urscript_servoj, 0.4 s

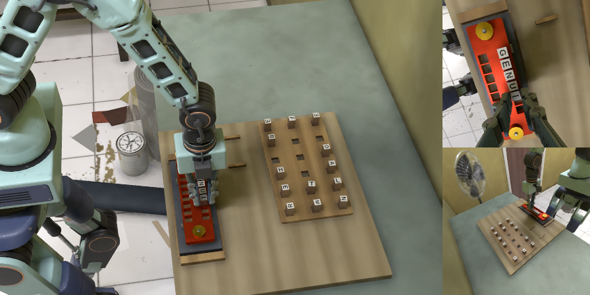R joints 25 27 11 129 -11 25 -95, 389 -96 89, 1 0 -100, 100 0 1, 19. Torso joints 409. Base. Camera 324 -823 1162, 9 62 -78, 99 -15 0
servoj([0.4334, 0.4627, 0.1905, 2.2516, -0.1948, 0.4280, -1.6520])
rq_move(220)
set_torso([0.409])
set_base([0.000, 0.000, 0.0000])

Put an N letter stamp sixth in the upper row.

servoj([0.4349, 0.4618, 0.2103, 2.1435, -0.1756, 0.5379, -1.6527])
rq_move(207)
